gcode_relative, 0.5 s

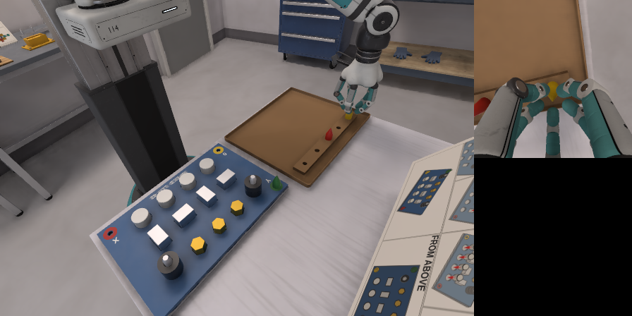R 683 369 60, 0 0 -100, 94 35 0, 26, tips 0 -21 147, 20 -6 146, 13 17 147, -12 17 147, -20 -7 147. Camera 874 -326 513, -51 48 -71, 74 67 -8

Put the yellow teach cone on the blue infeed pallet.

G91 G1 X0.6 Y-0.3 Z-23.9 A0.0 B0.0 C0.0 S26.3
